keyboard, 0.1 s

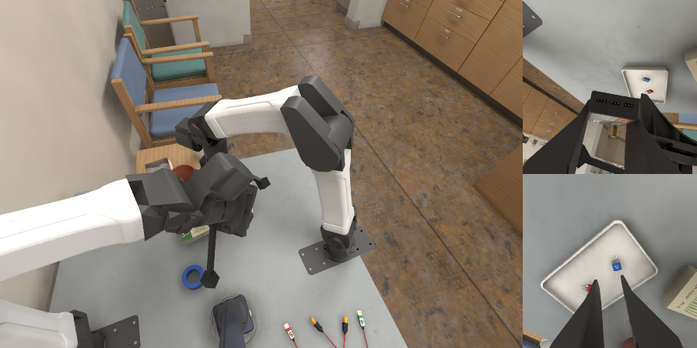R -66 584 376, 1 100 -5, -40 -4 -92, 24. L -51 505 249, 32 80 51, -92 13 38, 39. Camera 638, 0 79 61, 100 0 0

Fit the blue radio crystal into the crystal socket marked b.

L> x10
